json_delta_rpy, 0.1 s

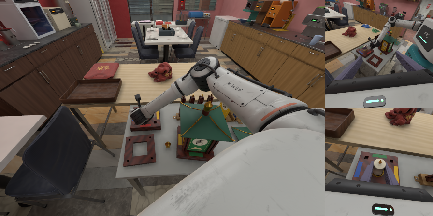R 625 -215 75, 66 -35 -66, -46 -89 0, 36. L 415 236 436, 5 -90 -44, -94 -20 29, 128. Base. Head -32 45. Camera 139 -43 609, 60 -37 -71, -53 -85 0

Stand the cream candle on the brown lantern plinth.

{"right": {"grip": 0.44}}
